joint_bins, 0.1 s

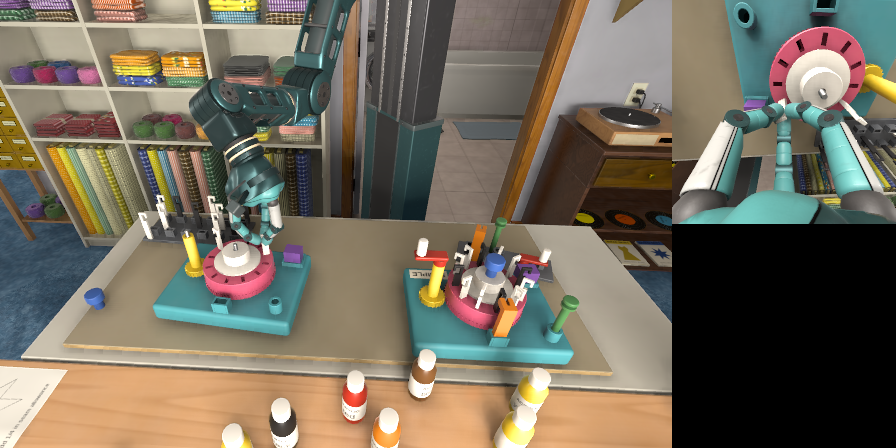R joints -31 25 82 40 -97 107, 429 294 134, 1 1 -100, 39 -92 0, 3, tips 0 -9 152, 9 5 152, -9 5 152. Torso joints 839. Base. Camera 570 830 559, -39 -70 -59, -87 49 0

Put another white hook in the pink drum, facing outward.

128 128 128 128 128 128 11 128 128 128 129 128 128 127 129 128 128 128 128 128
